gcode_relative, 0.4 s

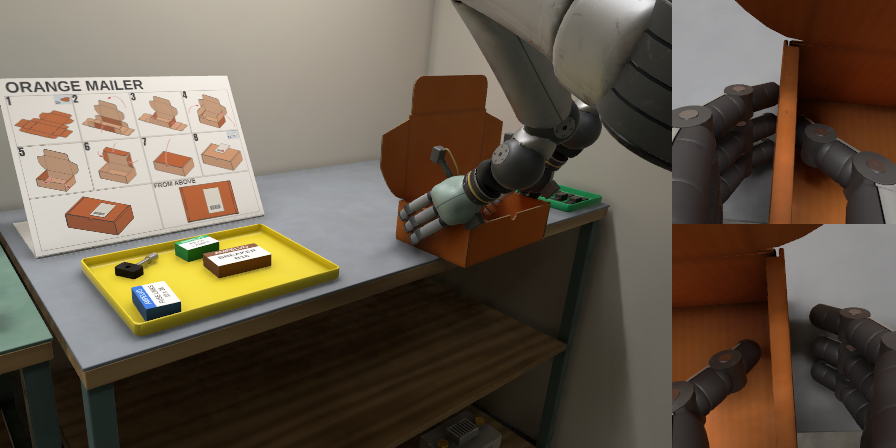R 659 -171 35, 58 12 -81, 23 -97 2, 34, tips 0 -26 144, 23 26 147, 0 27 147, -23 26 147. L 611 64 40, 74 19 -64, 25 -97 0, 3, tips 0 10 144, 23 -11 146, 0 -11 146, -23 -11 146. Base. Camera -157 633 367, 83 -44 -33, -45 -89 5

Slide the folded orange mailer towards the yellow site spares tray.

T1 G91 G1 X2.6 Y-1.3 Z0.7 A1.6 B-2.0 C-0.3 S21.6
T1 M100 (thumb) 0.0 4.0 -0.1
T1 M100 (index) 0.0 -3.3 0.3
T1 M100 (middle) 0.0 -3.1 0.3
T1 M100 (ring) 0.0 -3.1 0.3
T2 G91 G1 X0.1 Y0.0 Z-0.1 A0.0 B0.0 C0.0 S0.0
